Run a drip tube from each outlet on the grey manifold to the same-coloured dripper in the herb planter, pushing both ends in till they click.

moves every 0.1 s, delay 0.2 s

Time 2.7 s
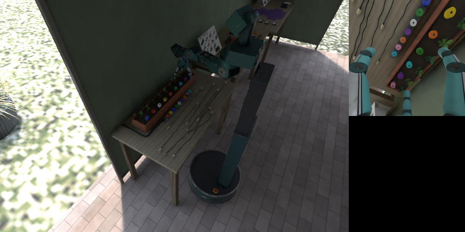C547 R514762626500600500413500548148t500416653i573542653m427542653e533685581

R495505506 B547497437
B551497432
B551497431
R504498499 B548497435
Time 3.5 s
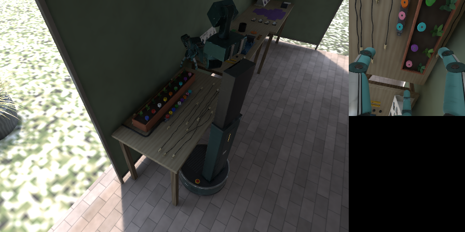C547 R533762667500600500433500574148t500416653i573542653m427542653e536684619

R498499497
hold
hold
hold
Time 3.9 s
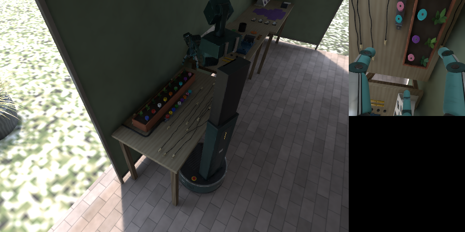C547 R535762673500600500436500577148t500416653i573542653m427542653e537685625

hold
R499501502
hold
hold
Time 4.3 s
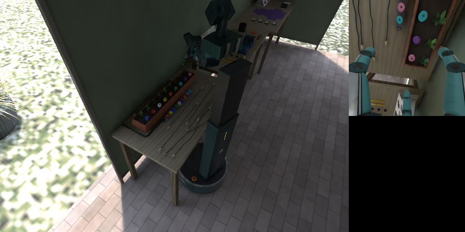C547 R536762673500600500436500577148t500416653i573542653m427542653e537685624

hold
hold
R500503501
R499510501e500510500
